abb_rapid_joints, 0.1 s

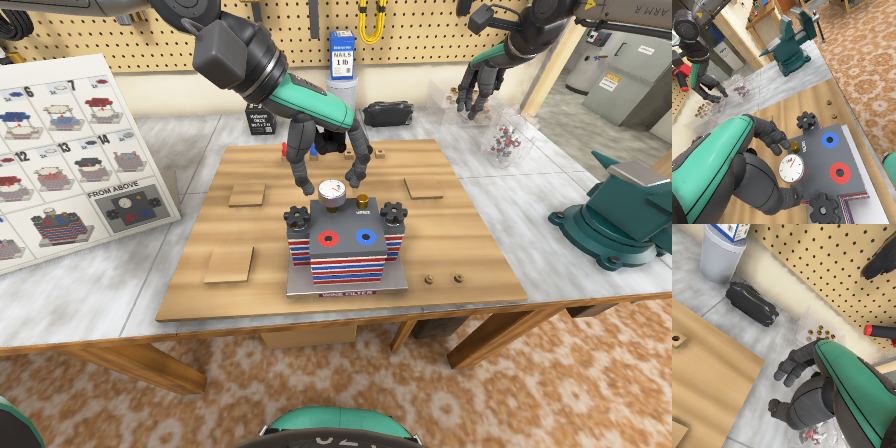R joints 116 37 -114 64 -82 53 -160, 684 -252 144, 0 0 -100, 99 11 0, 22, tips 15 28 125, 24 66 126, 6 66 125, -10 40 66, -21 39 60. L joints 137 47 -119 118 128 -44 -10, 390 27 172, -7 -6 -100, -37 93 -2, 47, tips 15 -16 124, 24 -78 125, 6 -78 125, -10 -40 66, -21 -39 59. Torso joints 291. Base. Head 3 44. Camera 115 5 394, 66 4 -75, 5 -100 0
T_ROB_R: MoveAbsJ [115.9,37.4,-114.5,63.7,-81.8,52.8,-160.1], vmax, fine, tool0;
T_ROB_R: g_MoveTo 22.5;
T_ROB_R: Set_thumb [15.4,28.2,124.7];
T_ROB_R: Set_index [24.2,65.7,125.9];
T_ROB_R: Set_middle [6.0,65.6,124.8];
T_ROB_R: Set_ring [-10.1,40.0,65.9];
T_ROB_R: Set_little [-21.1,39.1,59.6];
T_ROB_L: MoveAbsJ [136.9,46.9,-118.7,118.3,128.0,-43.9,-10.2], vmax, fine, tool0;
T_ROB_L: g_MoveTo 47.2;
T_ROB_L: Set_thumb [15.0,-15.8,124.3];
T_ROB_L: Set_index [23.6,-78.1,125.3];
T_ROB_L: Set_middle [6.3,-77.8,124.8];
T_ROB_L: Set_ring [-9.7,-40.4,65.5];
T_ROB_L: Set_little [-21.3,-38.7,59.4];
Set_torso [290.8];
Set_base [0.0,0.0,0.0];
Set_head [3.1,43.9];

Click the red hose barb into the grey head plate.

T_ROB_R: g_MoveTo 22.7;
T_ROB_R: Set_thumb [15.4,28.2,124.8];
T_ROB_R: Set_index [24.2,65.5,125.9];
T_ROB_R: Set_middle [6.0,64.9,124.8];
T_ROB_R: Set_ring [-10.2,39.9,65.9];
T_ROB_R: Set_little [-21.5,39.0,59.6];
T_ROB_L: MoveAbsJ [138.5,47.1,-118.4,115.8,128.1,-45.9,-7.4], vmax, fine, tool0;
T_ROB_L: g_MoveTo 37.9;
T_ROB_L: Set_thumb [15.0,-20.7,124.3];
T_ROB_L: Set_index [23.6,-73.1,125.3];
T_ROB_L: Set_middle [6.3,-73.8,124.8];
T_ROB_L: Set_ring [-9.8,-40.4,65.7];
T_ROB_L: Set_little [-20.7,-38.9,58.9];
Set_base [0.0,-0.1,0.0];
Set_head [3.1,43.8];
